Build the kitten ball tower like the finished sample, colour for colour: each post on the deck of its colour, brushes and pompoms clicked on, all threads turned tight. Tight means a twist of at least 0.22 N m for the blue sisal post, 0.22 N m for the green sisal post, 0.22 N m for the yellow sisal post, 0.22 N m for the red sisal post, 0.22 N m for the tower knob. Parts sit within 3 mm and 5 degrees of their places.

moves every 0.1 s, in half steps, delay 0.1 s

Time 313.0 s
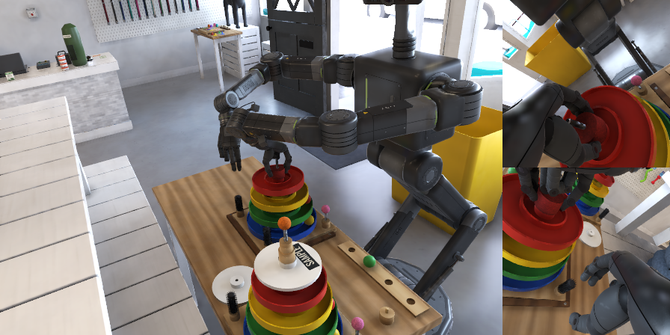C529 R468663553500600500502500400049t515515624i523579625m506579625r490541566l479539560e510601638 L503658525500600501411501454036t515479624i524428625m507427625r490457556l478458551e544606476

L502494500498496500500t500501500i500499500m500499500
L502496500498484500500t500501500
L504496499498466500500t500502500i500499500m500499500e506498466
L504496497498438500500t500502500i500498500m500498500
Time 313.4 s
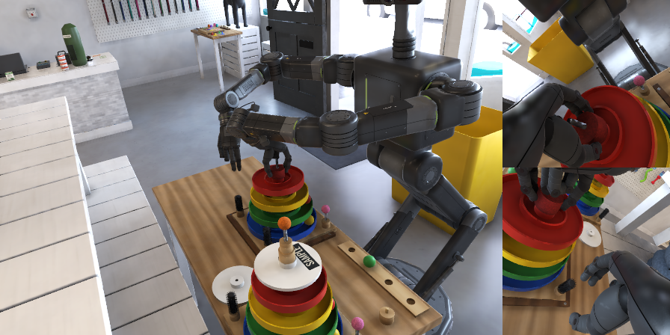C529 R468663554500600500502500400049t515515624i523579625m506579625r490541566l479539560e510601638 L503658526500600501417500444040t515482624i524427626m507426625r490457556l478458551e544606473

L504496497498416500500t500504500i500495500m500496500
L504498497500398500500i499495500r500500503l500501501e536504398
L504498499500390500500t500502500r500501504l501502505
L504498499502388500500i500499500r500504505l500501504e544478407
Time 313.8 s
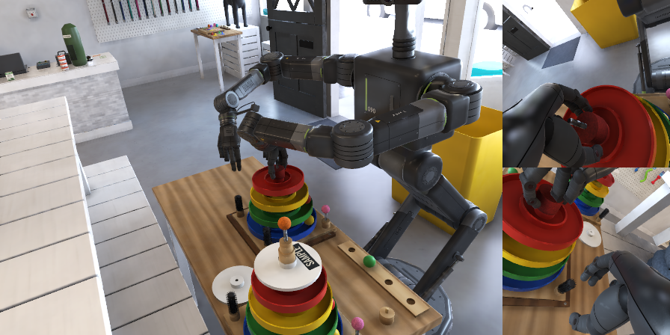C529 R468663553500600500502500400049t515515624i523579625m506579625r490541566l479539560e510601638 L503658525500600499470499405048t515485624i523421626m507422625r490457559l478460553e551606454

L502498502502392502500r500502505l500501503
L502498500500404502500r500500504l500500502e531434450
L502496500500420502500r500499503
L504496499500430500500r500500502l500500502
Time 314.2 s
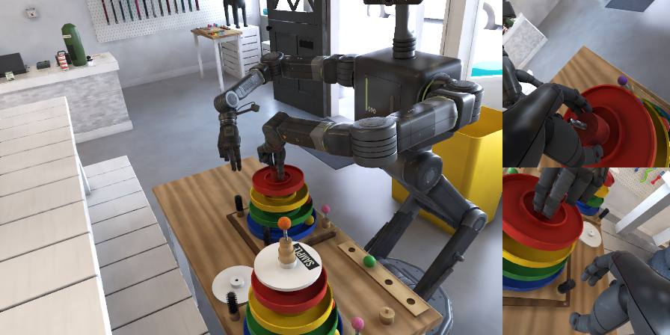C529 R468662553500600500502500400049t515515624i523579625m506579625r490541566l479539560e510601638 L503658525499600499537499407049t515485624i524421626m507422625r490459564l478460557e557595443

L504500501502434500500
L504498499502434500500r500501501l500500502e501456508
L504498499502434500500e498500502
L502498500500434500500l501500501e494542499
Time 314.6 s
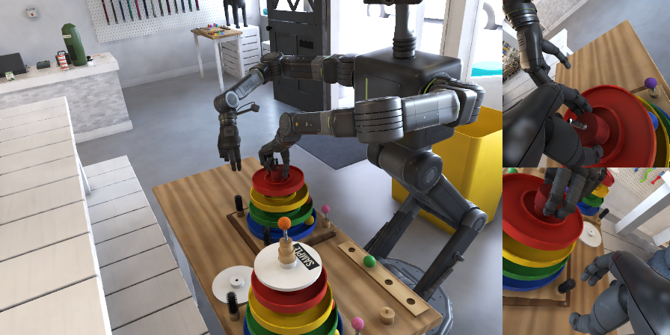C529 R468663554500600500502500400049t515515624i523579625m506579625r490541566l479539560e510602638 L503658525500600500574499432049t515485624i524421626m507422625r490460566l478460559e558587443

L500498500500420500500e485576509
L500498500500402500500e475576529
L500498500500390502500
L500496500498392502500
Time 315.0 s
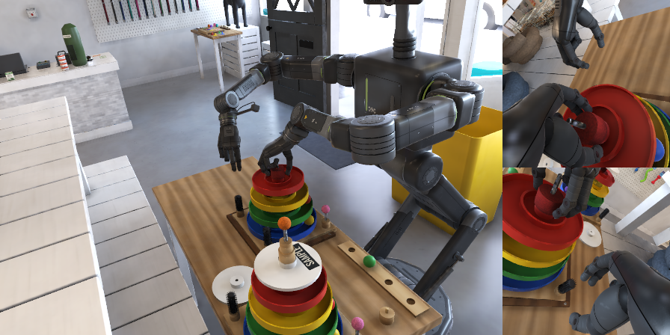C529 R468663553500600500502500400049t515515624i523579625m506579625r490541566l479539560e510601638 L503658525501600500600499490049t515485624i524421626m507422625r490460566l479460559e554600448

L502498502498410500500
L502498502498434500500e472502560
L504498499498460500500
L504498497498482500500
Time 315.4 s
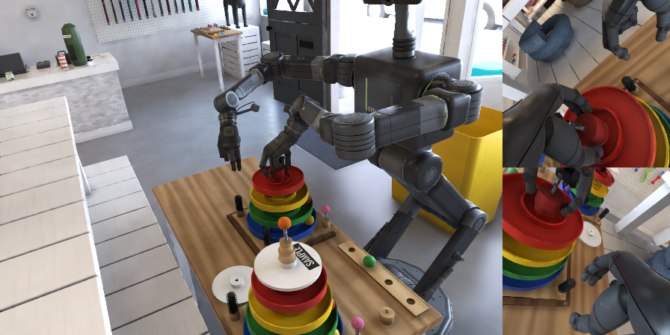C529 R468663554500600500502500400049t515515624i523579625m506579625r490541566l479539560e510601638 L503658526500600500593500537049t515485624i524421626m507422625r490460566l479460559e549602458

hold
hold
hold
L502498500500502500500t500496500i500504500m500504500
L502498500500504500500t500495500i500505500m500505500
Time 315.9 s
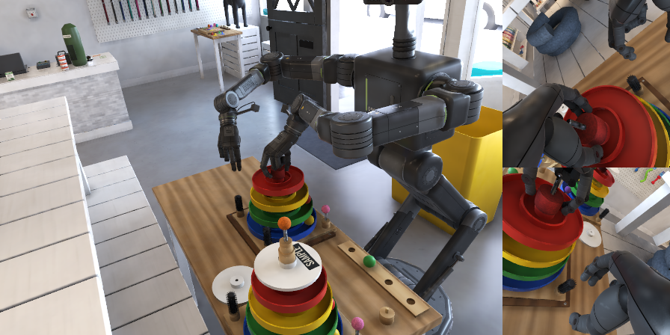C529 R468663553500600500503500400049t515515624i523579625m506579625r490541566l479539560e510601638 L503658526500600499591500541049t515485624i524421626m507422625r490460566l479460559e548601460

L502498498500504500500t500495500i500505500m500505500
L504496497500508500500t500496500i500506500m500502500
L504496497500520500500t500501500i500506500m500500499
L504498499502538500500t500499500i500501500m500502500
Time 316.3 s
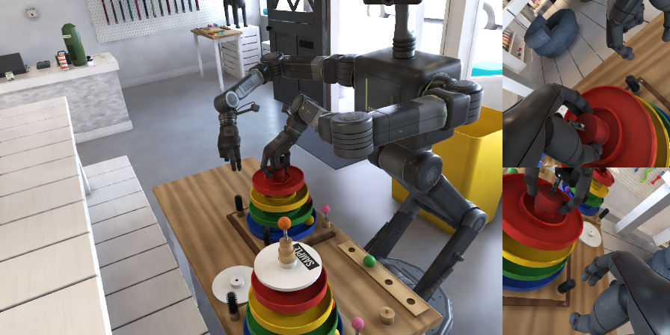C529 R468663554500600500502500400049t515515624i523579625m506579625r490541566l479539560e510601638 L503658526500600499593500536040t516482625i524427626m507426626r490460566l479460559e549601458

L504498499502564500500t500491499i499504499m500505499r500499499
L504498499500586500500t500483497i499507498m499508498r500500497l500500497e533492435
L506498497500602500500t501479495i499511497m499510497
L506498497500608500500r500500497e536478443
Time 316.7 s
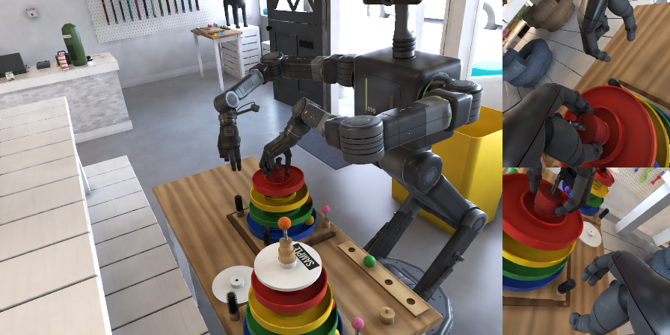C529 R468663553500600500502500400049t515515624i523579625m506579625r490541566l479539560e510601638 L503658526500600499600500497038t516481625i524428626m506427625r490460565l479460558e553600450

L504498497502600500500t500480496i499512498m500511497r500500497l501499498
L502496498502586500500r500500497l501499498
L502496498502578500500r500500497l500499498
L502496498502574500500
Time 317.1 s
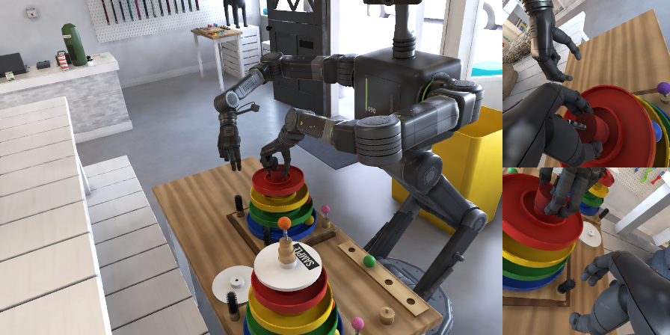C529 R468663554500600500502500400049t515515624i523579625m506579625r490541566l479539560e510601638 L503658526500600499571500429037t516480625i524428626m506427625r491460560l479459555e559598440

L502498498502574500500t499480495r500499497l500500498e494522509
L502498498500576500500
L502496498500584500500l500499498
L502498498500594498500r499499499
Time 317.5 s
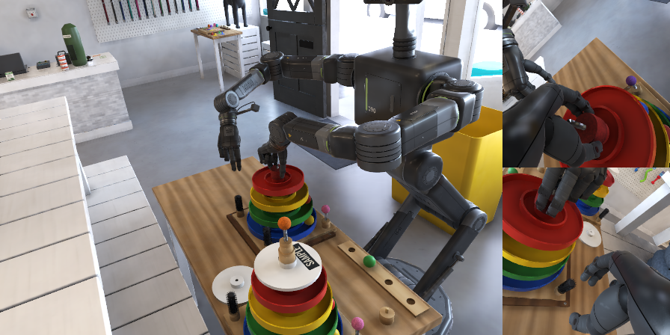C529 R468663554500600500502500400049t515515624i523579625m506579625r490541566l479539560e510601638 L503658526499600500526500403037t516480625i524428626m506428625r491459557l479459552e557605444

L502498498500604498500e459526575
L502496498500610500500
L502496498500608500500t498480495i498512497r500498499l500500499
L502496498500604500500e457490611
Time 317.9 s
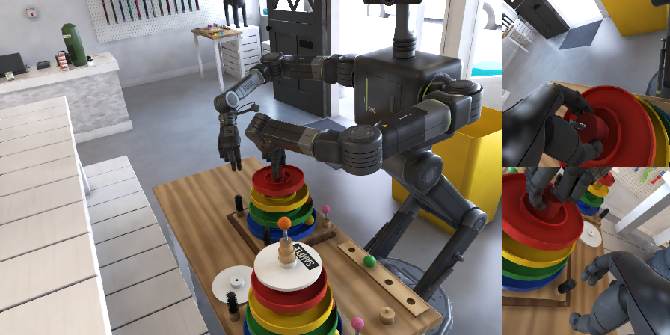C529 R468663554500600500502500400049t515515624i523579625m506579625r490541566l479539560e510601638 L503658525499600501455500411037t516479624i524428626m506427625r490458557l478458551e548609460

L504496499498588500500
L502496500498566500500
L502496500498538498500
hold
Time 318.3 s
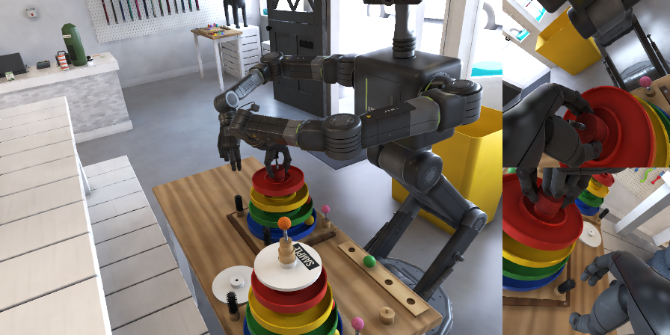C529 R468663554500600500502500400049t515515624i523579625m506579625r490541566l479539560e510601638 L503658525500600501417500444037t516480624i524428626m506427625r490457556l478458551e544607473

L504496499498504500500
hold
hold
hold
